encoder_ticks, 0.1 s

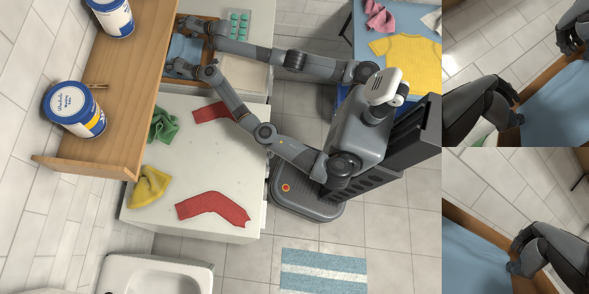R joints 74 15 -13 21 9 -21 22, 920 -233 902, 58 0 -81, 81 -1 58, 26, tips 17 25 123, 25 68 124, 6 68 124, -14 68 121. L joints 79 6 -64 30 5 -38 76, 870 -30 901, 58 0 -82, -82 0 -58, 25, tips 17 -26 124, 25 -68 124, 6 -68 125, -14 -68 121. Torso joints 486. Base. Camera 363 627 2095, 13 -31 -94, -92 -39 0
2887,2224,1903,2288,2146,1809,2294,26,17,25,123,25,68,124,6,68,124,-14,68,121,2952,2121,1322,2388,2109,1618,2917,25,17,-26,124,25,-68,124,6,-68,125,-14,-68,121,486,0,0,2048

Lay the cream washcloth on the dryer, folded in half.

2883,2234,1911,2327,2181,1760,2253,28,17,24,124,26,69,124,6,69,124,-15,69,121,2963,2120,1338,2396,2144,1594,2879,28,17,-25,124,26,-69,125,6,-69,125,-15,-70,121,486,0,0,2048
